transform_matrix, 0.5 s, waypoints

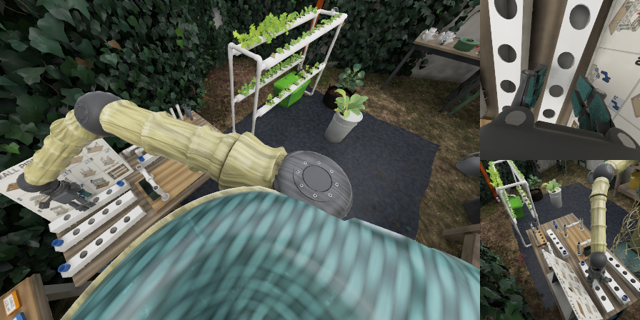R 862 190 82, 0 0 -100, 98 -19 0, 56. Base. Camera 93 -56 851, 34 -44 -83, -80 -60 0
matrix: 0.191 0.982 0.004 0.862 0.982 -0.191 -0.002 0.190 -0.001 0.004 -1.000 0.082; gripper: 0.056
base: 0.000 0.000 0.000

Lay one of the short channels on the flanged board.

matrix: 0.191 0.981 0.006 0.862 0.982 -0.191 -0.002 0.189 -0.001 0.007 -1.000 0.046
base: 0.000 0.000 -0.001
